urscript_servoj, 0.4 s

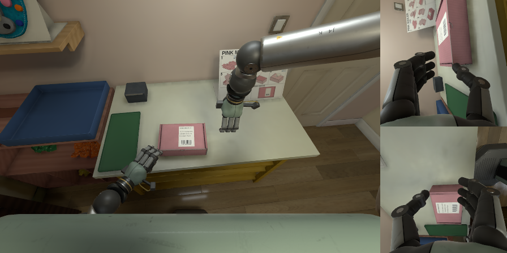R joints 114 29 -124 111 -61 7 -13, 514 -152 191, 9 1 -100, -100 -2 -9, 58, tips 0 -39 145, 23 37 147, 0 37 146, -23 37 146. L joints -11 64 -63 130 39 -10 27, 392 148 112, 82 -48 -31, -26 16 -95, 35, tips 0 27 145, 23 -26 147, 0 -26 147, -23 -26 147. Torso joints 794. Base. Head 0 55. Camera 126 1 710, 57 0 -82, 0 -100 0
servoj([1.9889, 0.5127, -2.1684, 1.9302, -1.0640, 0.1208, -0.2276]) # right
rq_move(137) # right
set_thumb([0.000, -0.039, 0.145]) # right
set_index([0.023, 0.037, 0.147]) # right
set_middle([0.000, 0.037, 0.146]) # right
set_ring([-0.023, 0.037, 0.146]) # right
servoj([-0.1847, 1.1176, -1.0994, 2.2718, 0.6744, -0.1719, 0.4632]) # left
rq_move(184) # left
set_thumb([0.000, 0.027, 0.145]) # left
set_index([0.023, -0.026, 0.147]) # left
set_middle([0.000, -0.026, 0.147]) # left
set_ring([-0.023, -0.026, 0.147]) # left
set_torso([0.794])
set_base([0.000, 0.000, 0.0000])
set_head([-0.0017, 0.9600])

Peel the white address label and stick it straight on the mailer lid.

servoj([1.9885, 0.5102, -2.1680, 1.9307, -1.0652, 0.1200, -0.2238]) # right
rq_move(136) # right
set_thumb([0.000, -0.040, 0.145]) # right
set_index([0.023, 0.038, 0.147]) # right
set_ring([-0.023, 0.037, 0.147]) # right
servoj([-0.1748, 1.2144, -1.0841, 2.2781, 0.6294, -0.1180, 0.5444]) # left
rq_move(148) # left
set_thumb([0.000, 0.036, 0.145]) # left
set_index([0.023, -0.035, 0.147]) # left
set_middle([0.000, -0.035, 0.147]) # left
set_ring([-0.023, -0.035, 0.147]) # left
set_base([0.000, 0.000, 0.0003])
set_head([-0.0035, 0.9599])
